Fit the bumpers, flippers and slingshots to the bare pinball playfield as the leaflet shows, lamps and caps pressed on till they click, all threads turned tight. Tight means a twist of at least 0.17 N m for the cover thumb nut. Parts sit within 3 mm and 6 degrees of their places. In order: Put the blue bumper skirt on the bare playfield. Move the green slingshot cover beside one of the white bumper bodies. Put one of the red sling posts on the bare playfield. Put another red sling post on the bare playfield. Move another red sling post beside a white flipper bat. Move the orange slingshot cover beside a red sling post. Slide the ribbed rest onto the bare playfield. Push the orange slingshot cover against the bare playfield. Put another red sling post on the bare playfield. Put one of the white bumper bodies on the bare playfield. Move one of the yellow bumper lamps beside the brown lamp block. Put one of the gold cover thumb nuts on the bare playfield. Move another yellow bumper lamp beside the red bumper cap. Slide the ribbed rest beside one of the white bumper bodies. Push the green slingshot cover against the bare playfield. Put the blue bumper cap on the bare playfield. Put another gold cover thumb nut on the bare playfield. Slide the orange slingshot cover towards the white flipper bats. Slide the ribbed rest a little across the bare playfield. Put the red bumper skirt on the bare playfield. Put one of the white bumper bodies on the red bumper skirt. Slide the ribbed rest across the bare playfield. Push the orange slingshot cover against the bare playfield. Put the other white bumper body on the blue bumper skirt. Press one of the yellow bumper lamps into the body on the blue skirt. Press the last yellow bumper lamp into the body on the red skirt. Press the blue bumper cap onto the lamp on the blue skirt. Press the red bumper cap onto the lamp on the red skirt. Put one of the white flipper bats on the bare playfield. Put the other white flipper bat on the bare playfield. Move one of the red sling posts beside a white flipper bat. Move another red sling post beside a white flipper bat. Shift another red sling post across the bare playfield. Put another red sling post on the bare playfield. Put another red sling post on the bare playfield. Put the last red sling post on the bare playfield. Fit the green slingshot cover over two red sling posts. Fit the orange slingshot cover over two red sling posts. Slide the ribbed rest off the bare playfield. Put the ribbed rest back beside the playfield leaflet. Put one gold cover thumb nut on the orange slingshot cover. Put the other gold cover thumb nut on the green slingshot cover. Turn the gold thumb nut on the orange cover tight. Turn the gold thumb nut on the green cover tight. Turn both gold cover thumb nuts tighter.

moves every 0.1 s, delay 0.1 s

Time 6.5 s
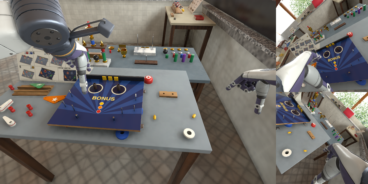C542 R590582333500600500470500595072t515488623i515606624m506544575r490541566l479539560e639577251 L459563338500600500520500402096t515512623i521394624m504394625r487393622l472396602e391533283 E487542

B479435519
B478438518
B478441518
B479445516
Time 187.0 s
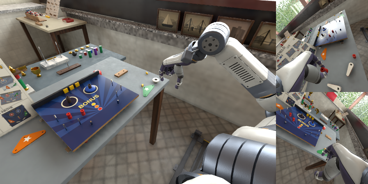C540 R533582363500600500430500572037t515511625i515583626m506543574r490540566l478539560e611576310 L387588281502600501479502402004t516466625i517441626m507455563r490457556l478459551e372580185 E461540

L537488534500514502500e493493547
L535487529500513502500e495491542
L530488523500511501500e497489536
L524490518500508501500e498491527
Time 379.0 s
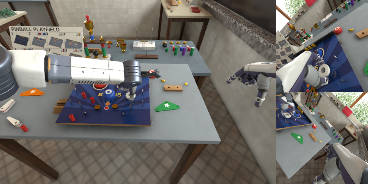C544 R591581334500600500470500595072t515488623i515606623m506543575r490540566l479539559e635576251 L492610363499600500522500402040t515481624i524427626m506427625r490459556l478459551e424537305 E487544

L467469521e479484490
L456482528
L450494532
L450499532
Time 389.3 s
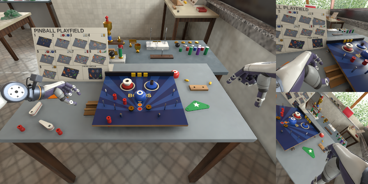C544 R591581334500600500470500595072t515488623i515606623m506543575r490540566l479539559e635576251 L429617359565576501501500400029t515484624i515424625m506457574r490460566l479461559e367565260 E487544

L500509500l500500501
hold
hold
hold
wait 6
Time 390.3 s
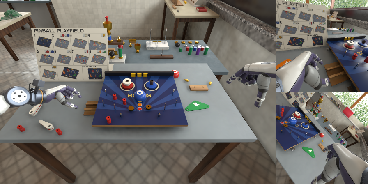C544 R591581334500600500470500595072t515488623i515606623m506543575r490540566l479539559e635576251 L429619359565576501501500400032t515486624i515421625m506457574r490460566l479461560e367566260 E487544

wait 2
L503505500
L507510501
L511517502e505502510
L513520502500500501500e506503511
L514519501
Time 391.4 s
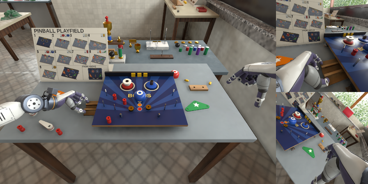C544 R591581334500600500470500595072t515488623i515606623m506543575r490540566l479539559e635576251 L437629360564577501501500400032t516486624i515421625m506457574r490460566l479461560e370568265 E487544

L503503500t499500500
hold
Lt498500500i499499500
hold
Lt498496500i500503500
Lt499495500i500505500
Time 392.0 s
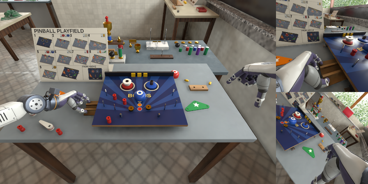C544 R591582334500600500470500595072t515488623i515606623m506543575r490540566l479539559e635576251 L437628360564577501501500400032t516486624i515422625m506457574r490460566l479461560e370568265 E487544

hold
Lt499495500i500505500
Li500505500
Lt499496500
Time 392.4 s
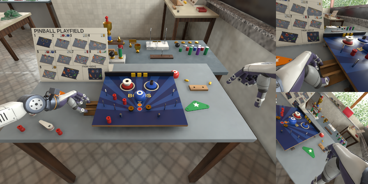C544 R591581334500600500470500595072t515488623i515606623m506543575r490540566l479539559e635576251 L437628360564577501501500400027t516483624i515426625m506457574r490460566l479461560e370568265 E487544

Lt499501500i500505500
Li499505500
hold
Li500505500
Lt499500500i500506500
Li500507500
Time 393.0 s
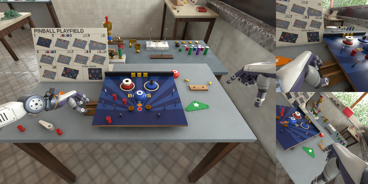C544 R591581334500600500470500595072t515488623i515606623m506543575r490540566l479539559e635576251 L437628360564577501501501400026t516484624i515431626m506457574r490460566l479461560e370568265 E487544

Lt499496500i500504499
Lt500487498i501512496m500500498r500500498l500500498
Lt501478496i503520493m500500497r500500497
Lt501476495i503524492m500500497r500500497l501500497
Lm500500497r500500497
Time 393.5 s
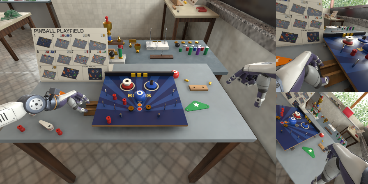C544 R591581334500600500470500595072t515488623i515606623m506543575r490540566l479539559e635576251 L437628360564577501501501400022t517482624i516433625m506457571r490460563l479461557e370568265 E487544

Lt500477495m500500497r500500497l501499497
Lm500500497r500500497
hold
Lm500500497r500500497l500500498
hold
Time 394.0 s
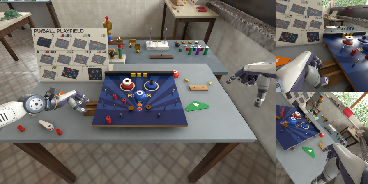C544 R591581334500600500470500595072t515488623i515606623m506543575r490540566l479539559e635576251 L437628360564577501501501400022t516482624i515433625m506457567r490460560l479460554e370568265 E487544

Lm500500497r500499497l500500498
L499503499
L492503500499501500500m500499498l500499498
L483502501
L472501504499501500500m500499498r500499499
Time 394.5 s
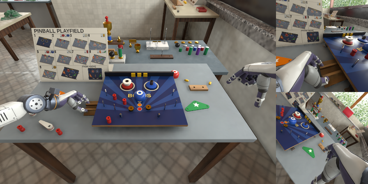C544 R591582334500600500470500595072t515488623i515606623m506543575r490540566l479539559e635576251 L436628360564577500500500400023t516482624i515433625m506456564r490459557l478459552e370570264 E487544

L465501506500501500500
L461501508500501500500
L461501509t501476494r499499499l500499500
L466501513
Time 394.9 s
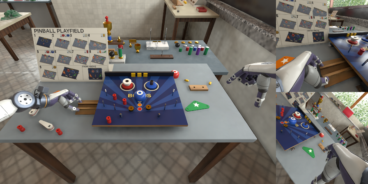C544 R591581334500600500470500595072t515488623i515606623m506543575r490540566l479539559e635576251 L422628363564577499499500400023t516482624i515433625m506455562r490458556l478459551e370574262 E487544

L471501520500501500500e509505515
L481501528
L490501535500502500500
L499501537
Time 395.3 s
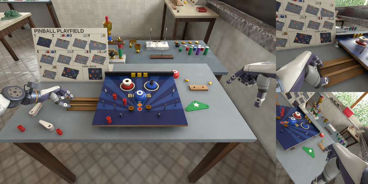C544 R591581334500600500470500595072t515488623i515606623m506543575r490540566l479539559e635576251 L414628371565576498497500400023t515482624i515433625m506455562r490457556l478458551e375576270 E487544

L504501536
L513501528500498501500
L523501519500495501500
L530501510
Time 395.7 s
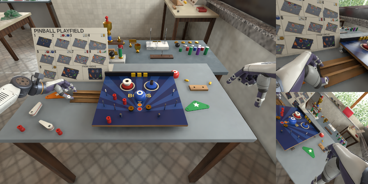C544 R591581334500600500470500595072t515488623i515606623m506543575r490540566l479539559e635576251 L416628383564576498497500400023t515482624i515433625m506455562r490457556l478458551e384577280 E487544

L533501505500497500500e502495505
L534501503500498500500e502493505
L534501502
L533501501500499500500t502478496i504520494r500499500
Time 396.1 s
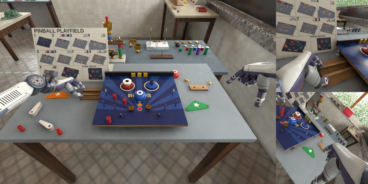C544 R591581334500600500470500595072t515488623i515606623m506543575r490540566l479539559e635576251 L431628386564577501502500400023t515482624i515433625m506455562r490457556l478458551e385575282 E487544

L531501501500499500500t502476495i504523493
L531501501500499500500
L531501501500499500500
L528501501i503523492
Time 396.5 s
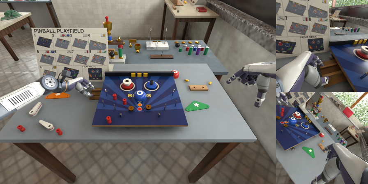C544 R591581334500600500470500595072t515488623i515606623m506543575r490540566l479539559e635576251 L441628386564577502503500400023t515481624i516433626m506455562r490457556l478458551e387573285 E487544

L523501501500499500500t502479495i503521493e506491509
L514501501t502476494i503523492
hold
L500501500
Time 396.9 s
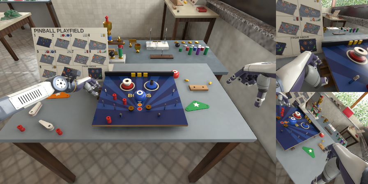C544 R591581334500600500470500595072t515488623i515606623m506543575r490540566l479539559e635576251 L449628386564577502504500400023t515482624i516433626m506455562r490457556l478458551e389571287 E487544

hold
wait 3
L500500500t502483497i502517495
Lt501495499i501505499
L500499501t500501500i500499500
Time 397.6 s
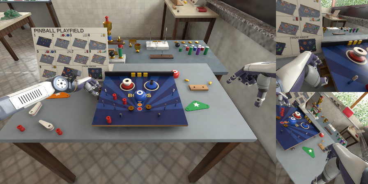C544 R591581334500600500470500595072t515488623i515606623m506543575r490540566l479539559e635576251 L449628386564577502503500400023t515482624i515432626m506455562r490457556l478458551e389570287 E487544

L499499501t500503500i500497500
Lt500505500i500494500m500500501
L499498500t500510500i500485499m500501505r500500503l500500503
L499494500t500507500i500489499m500502507r500502506l501502505
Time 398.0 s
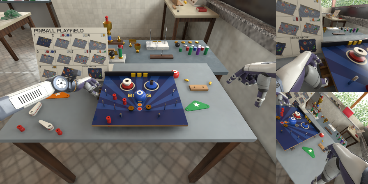C544 R591581334500600500470500595072t515488623i515606623m506543575r490540566l479539559e635576251 L449627386564577502504500400037t515490624i515421626m506456565r490457558l478458553e389570287 E487544

L497488500t500501500i500494500m500502507r500501504l501503506
L490482500t501497500m500500506r500502505l500501503
L483479499i500501500m500499505l500500502
L481482499t500498500r500502503l500500502
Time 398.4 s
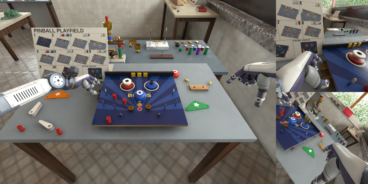C544 R591581334500600500470500595072t515488623i515606623m506543575r490540566l479539559e635576251 L445622386564577502504500400036t515489624i515418626m506457573r490459563l478460557e386567285 E487544

L486488499r500500502l501501503
L493494500r500500502l501500501
Ll501500501
hold
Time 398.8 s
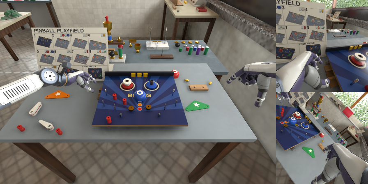C544 R591581334500600500470500595072t515488623i515606623m506543575r490540566l479539559e635576251 L442618386564577502504500400035t515488624i515419625m506456574r490460566l479461560e385567284 E487544

hold
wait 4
L500494500
L500486500
L499473500
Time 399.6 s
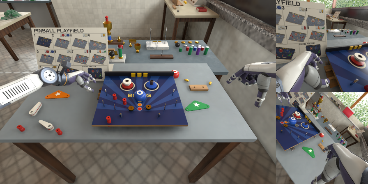C544 R591581334500600500470500595072t515488623i515606623m506543575r490540566l479539559e635576251 L442615386564577502504500400035t515488624i515419625m506456574r490460566l479461560e384565284 E487544

L500465500e496479499
L500467500e497479500
L501477500
L500490500
